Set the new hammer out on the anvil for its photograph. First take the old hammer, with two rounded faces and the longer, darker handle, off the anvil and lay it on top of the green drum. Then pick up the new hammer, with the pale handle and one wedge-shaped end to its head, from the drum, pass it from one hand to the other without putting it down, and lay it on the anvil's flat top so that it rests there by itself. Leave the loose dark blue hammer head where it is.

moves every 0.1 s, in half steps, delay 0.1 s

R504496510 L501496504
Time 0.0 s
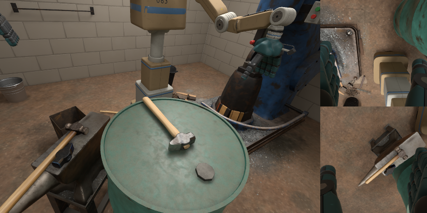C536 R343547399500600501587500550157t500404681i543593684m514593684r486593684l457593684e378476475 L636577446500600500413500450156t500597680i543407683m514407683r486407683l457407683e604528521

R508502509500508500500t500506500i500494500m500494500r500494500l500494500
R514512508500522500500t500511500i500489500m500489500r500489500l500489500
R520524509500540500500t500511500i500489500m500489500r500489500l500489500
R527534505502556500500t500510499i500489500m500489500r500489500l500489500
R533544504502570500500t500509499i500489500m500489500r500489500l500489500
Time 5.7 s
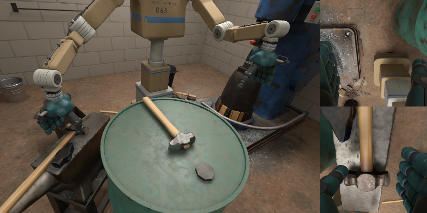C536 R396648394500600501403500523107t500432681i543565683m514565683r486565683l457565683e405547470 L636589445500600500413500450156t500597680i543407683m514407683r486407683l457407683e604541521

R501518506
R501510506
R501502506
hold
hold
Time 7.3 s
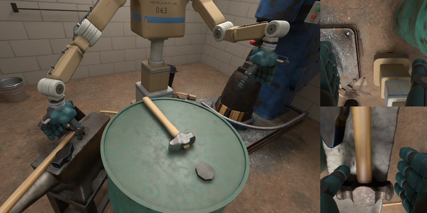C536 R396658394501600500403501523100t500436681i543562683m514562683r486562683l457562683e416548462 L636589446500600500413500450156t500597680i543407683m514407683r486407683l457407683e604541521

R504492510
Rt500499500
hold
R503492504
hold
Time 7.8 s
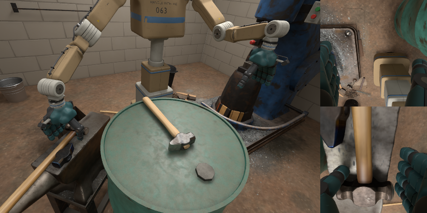C536 R396658394500600500403500523102t500435680i543562683m514562683r486562683l457562683e415549464 L636589445500600500413500450156t500597680i543407683m514407683r486407683l457407683e604541520

hold
R501488506t500504500i500496500m500496500r500496500l500496500
R501486508498498500500t500505500i500497500m500497500r500497500l500497500
Rt500515500i500494500m500494500r500494500l500494500
R501492508t500504500i500496500m500496500r500496500l500496500
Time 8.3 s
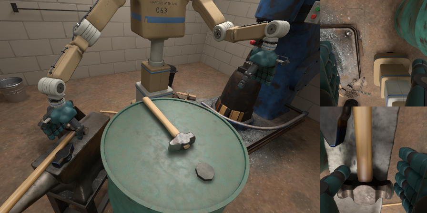C536 R396657394500600500402500522097t500437680i543560683m514560683r486560683l457560683e413549465 L636589446500600500413500450156t500597680i543407683m514407683r486407683l457407683e604541521

R503492504500500500500t500507500i500491500m500491500r500491500l500491500
Rt500508500i500488500m500488500r500488500l500488500
R503494506t500512500i500488500m500488500r500488500l500488500
Rt500512500i500488500m500488500r500488500l500501500
Rt500512500i500488500m500488500r500488500
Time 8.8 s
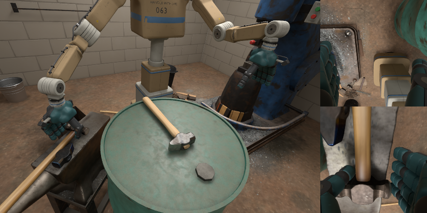C536 R395656395499600500402499522072t500450681i543548684m514548684r486548684l457548684e413549466 L636589445500600500413500450156t500597680i543407683m514407683r486407683l457407683e604541521

Rt500499500i500488500m500488500r500488500
Ri500488500m500488500r500488500
Ri500488500m500488500r500488500
Ri500487499m500487499r500487499
Rt500500499i500487499m500487499r500487499
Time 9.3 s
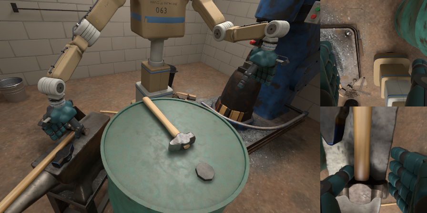C536 R395656395499600500402499522071t500446681i543543684m514543684r486543684l457543684e413549466 L636589446500600500413500450156t500597680i543407683m514407683r486407683l457407683e604541521

Ri500487499m500487499r500487499
Rt500500499i500487499m500487499r500487499
Ri500487499m500487499r500487499
Rt500501500i500486499m500486499r500486499
Rt500501500
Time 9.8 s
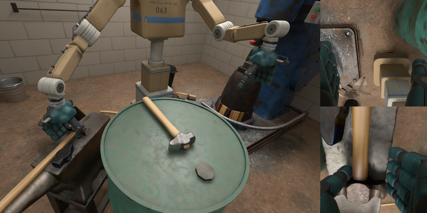C536 R395657395499600500402499522071t500443680i543539684m514539684r486539684l457540684e413549466 L636589446500600500413500450156t500597680i543407683m514407683r486407683l457407683e604541521

Ri500486499m500486499r500486499
Rt500501500i500486499m500486499r500486499
Rt500501500i500486499m500486499r500486499
Rt500501500i500486499m500486499r500486499
Ri500486499m500486499r500486499
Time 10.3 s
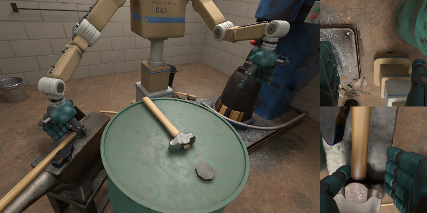C536 R395656395499600500402499522070t500440680i543536685m514536685r486536685l457536685e413549466 L636589446500600500413500450156t500597680i543407683m514407683r486407683l457407683e604541521

Rt500510500i500494498m500494498r500494498l500495498
Rt500522499i500491497m500491497r500491497l500492497
Rt500532496i500487496m500487496r500487496l500488496
hold
Rl500488497
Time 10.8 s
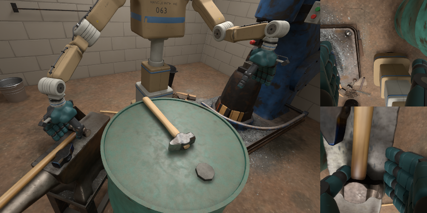C536 R396657395500600500402500521065t500442680i543533684m514533684r486533684l457534684e413549466 L636590446500600500413500450156t500597680i543407683m514407683r486407683l457407683e604541521

Rl500488497
Rt500528496i500486497m500486497r500486497l500486497
Rt500525495i500486497m500486497r500486497l500486497
Ri500486497m500486497r500486497l500485497
R501486506t500524495
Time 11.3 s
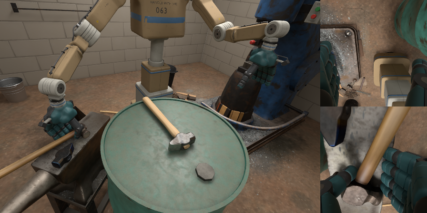C536 R396657394499600500402499522048t500453679i543527683m514527683r486527683l457527683e413550466 L636590446500600500413500450156t500597680i543407683m514407683r486407683l457407683e604541521

R501482506
R503476506
R503470506
R503464504
R501466504
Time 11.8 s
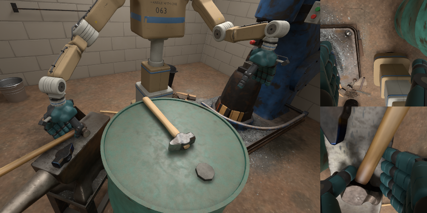C536 R396655395499600500402499522048t500452680i543526683m514526683r486526683l457526683e410550468 L636589445500600501413500450156t500597680i543407683m514407683r486407683l457407683e605541521

R501466504
hold
Rl500488497
hold
hold
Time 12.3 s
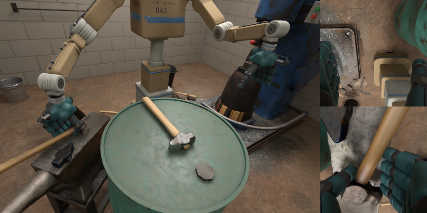C536 R396652395499600499402499522048t500452680i543526683m514526683r486526683l457526683e407549470 L636590445500600501413500450156t500597680i543407683m514407683r486407683l457407683e605541521

R503484504501500496500
R501480504
R499474504
R497466507
R497460507500502498500
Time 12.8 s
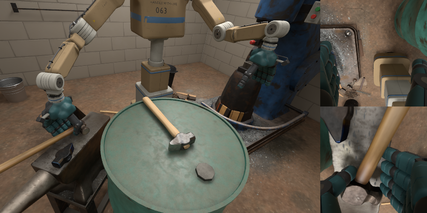C536 R395650395499600500402499522048t500452680i543526683m514526683r486526683l457526683e406549471 L636590445500600501413500450156t500597680i543407683m514407683r486407683l457407683e605541521

R500452502
R505446503501498496500
R516434499501492496500
R525424494502486498500
R540418485502480498500
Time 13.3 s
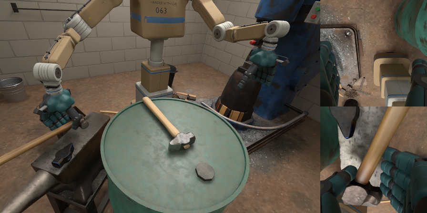C536 R397639394499600500402499519048t500452680i543526683m514526683r486526683l457526683e400546474 L636589445500600501413500450156t500597680i543407683m514407683r486407683l457407683e605541521

R550418481502474498500
R557418478501470496500
R559422478501470496500
R563424477501470496500
R563426479502470498500
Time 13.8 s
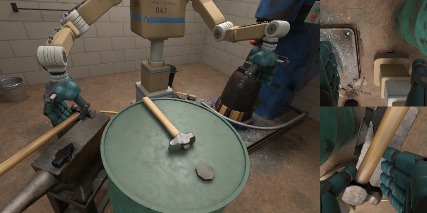C536 R412620387499600500400499493048t500452680i543526683m514526683r486526683l457526683e398541470 L636590445500600501413500450156t500597680i543407683m514407683r486407683l457407683e605541521

R565428479500468498500i500487496l500489498
R567432478501468496500
R571434478501468496500
R574438479502468498500
R576444481502470498500
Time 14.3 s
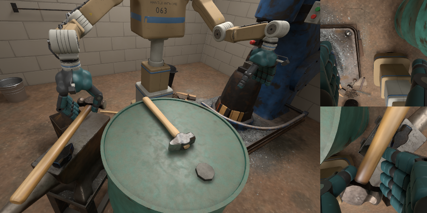C536 R432604379500600499408500460048t500452680i543526684m514526684r486526684l457526684e408540460 L636590445500600500413500450156t500597680i543407683m514407683r486407683l457407683e604541521

R580450480502470498500
R582456480502470498500
R586466481502470498500
R588474481500470498500
R588482483500472498500
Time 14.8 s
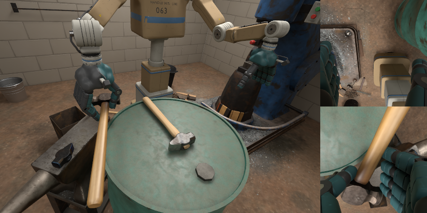C536 R455597372501600499424500435048t500452680i543526684m514526684r486526684l457526684e426541451 L636590445500600500413500450156t500597680i543407683m514407683r486407683l457407683e604542521

R587488485502474500500
R583494486502476500500
R575498487500478498500
R565500491500482498500i500486495l500490497
R550506496502486500500
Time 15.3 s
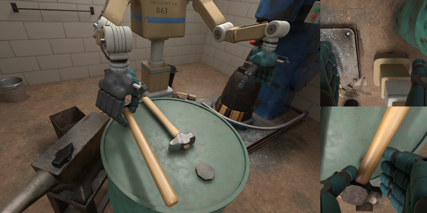C536 R476599367501600499440500420048t500452680i543526684m514526684r486526684l457526684e446541446 L636590445500600500413500450156t500597680i543407683m514407683r486407683l457407683e604542521

R536510498502490500500
R523514502500494498500
R511514504
R499514504502500500500
R497510505
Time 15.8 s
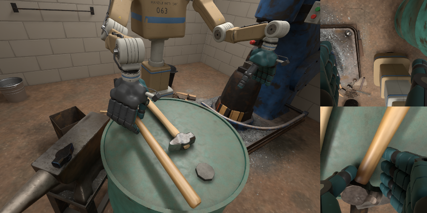C536 R482607366501600499445500417048t500452680i543526684m514526684r486526684l457526684e452542446 L636590446500600500413500450156t500597680i543407683m514407683r486407683l457407683e604542521

R499504506
R499502506
R499496506
hold
hold
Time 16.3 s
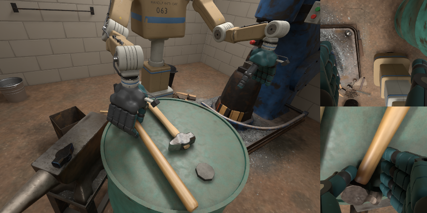C536 R482610366501600499445500417048t500452680i543526684m514526684r486526684l457526684e452543446 L636590445500600500413500450156t500597680i543407683m514407683r486407683l457407683e604542521

hold
R499488504502502502500
R499494504
R501496506
R499498506
R499496506
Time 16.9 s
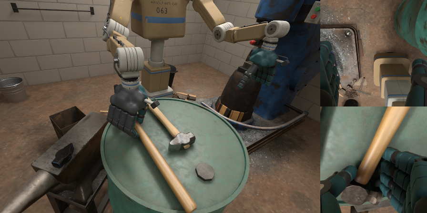C536 R481612366500600499444500417048t500452680i543526684m514526684r486526684l457526684e453543446 L636590445500600501413500450156t500597680i543407683m514407683r486407683l457407683e604542521

R499496506
R501496506
R501498506i500485494l500491498
R501502506
R499486506
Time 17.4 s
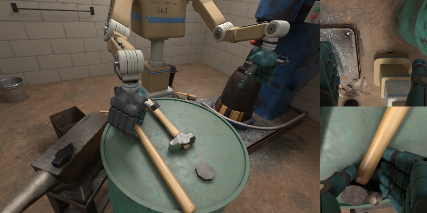C536 R481614366500600500444500417048t500452680i543526683m514526683r486526683l457526683e454542446 L636589446500600500413500450156t500597680i543407683m514407683r486407683l457407683e604542521

R497484507502500500500
hold
L499494508
hold
hold
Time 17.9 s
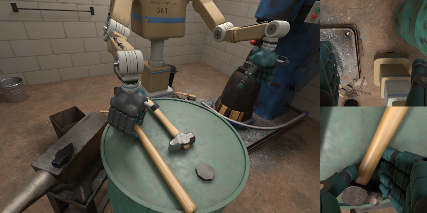C536 R481614366500600500444500417047t500452679i543525683m514525683r486525683l457526683e453543446 L636589445500600501413500450156t500597680i543407683m514407683r486407683l457407683e604542521

R501488506
R501498506500500500500t500519497i500489496m500491498r500491498l500494499
Rt500506499i500496498m500497499r500497499l500498499
Rt500499500i500501500m500501500r500501500l500501500
Rt500498500i500502500m500502500r500502500l500502500 L498498502
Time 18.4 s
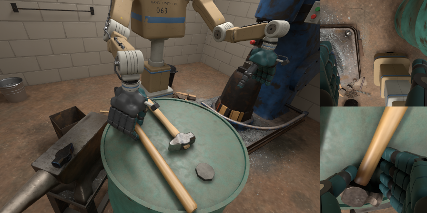C536 R481614366500600499444499417047t500452679i543525683m514525683r486525683l457525683e454543446 L636589446500600500413500450156t500597680i543407683m514407683r486407683l457407683e604542521

Rt500498500i500502500m500502500r500502500l500502500
Rt500498500i500503500m500503500r500503500l500503500
Rt500498500m500502500r500502500
R499496506l500502500
Rt500497500i500502500m500502500r500502500l500503500
R500496502t500495501i500510500m500509500r500509500l500512500
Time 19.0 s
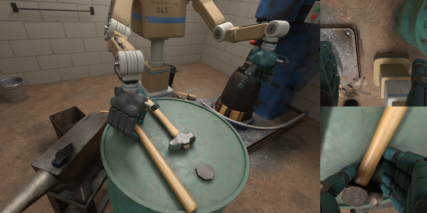C536 R481614367500600500444500417054t500449679i543529683m514529683r486529683l457529683e454542446 L636590446500600500413500450156t500597680i543407683m514407683r486407683l457407683e604542521

R502496498t500497501i500510500m500510500r500510500l500514500
Rt500493500i500516500m500516500r500516500l500520499
Rt500494500i500513500m500513500r500513500l500522499
Rt500496500l500520498
Rt500499500l500516498
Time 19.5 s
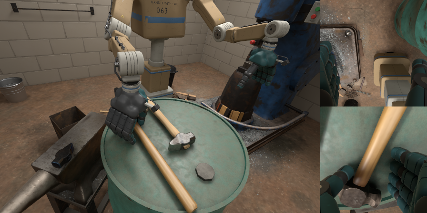C536 R482614365500600500444500417080t500443680i543548683m514548683r486548683l457548683e455541445 L636590446500600500413500450156t500597680i543407683m514407683r486407683l457407683e604542521

Rt500506500l500504500
Rl500499500
hold
Rt500505500i500497500m500497500r500497500l500497500
R501492506t500511500i500494500m500494500r500494500l500494500
R501476506t500513499i500494500m500494500r500494500l500494500
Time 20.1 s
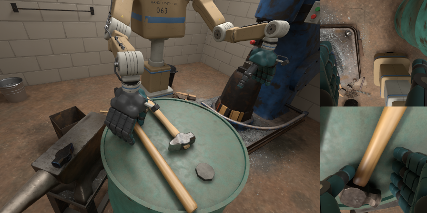C536 R482614366500600500444500417076t500447680i543549683m514549683r486549683l457549683e455541445 L636590446500600500413500450156t500597680i543407683m514407683r486407683l457407683e604542521

R501456504t500500501i500501500m500501500r500501500l500501500
R501434504t500497500
R501436504500502500500t500494500
R503464504t500496500
Rt500498500
